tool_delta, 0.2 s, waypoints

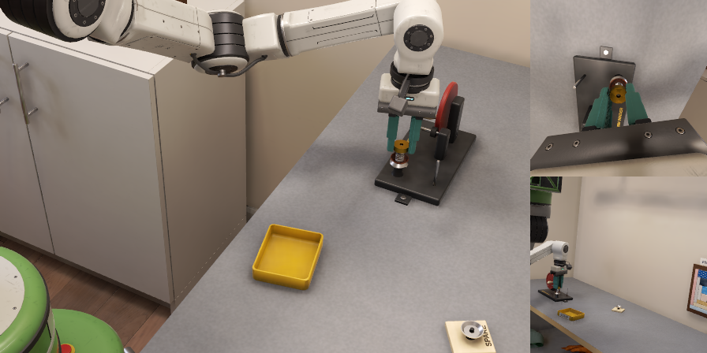R 243 830 1123, 0 100 0, -98 0 18, 25. Base. Camera 914, 1 63 78, 100 -1 0

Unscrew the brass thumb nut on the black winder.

R501500500500500446475 B500500500
